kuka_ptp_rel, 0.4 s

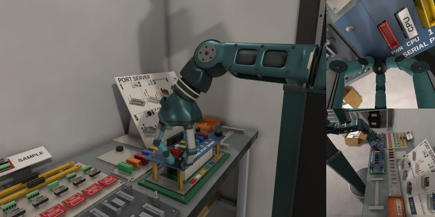R joints 57 -28 124 19 -61 149, 210 -148 90, 0 0 -100, -86 51 1, 25, tips 0 -22 151, 17 10 151, -18 10 152. Torso joints 813. Base. Camera 415 270 320, -35 -91 -22, -93 37 -3

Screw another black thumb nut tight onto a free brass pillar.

PTP_REL {A1 11.22, A2 7.89, A3 -4.86, A4 18.78, A5 -31.85, A6 -45.88}
GRIP(23.8)
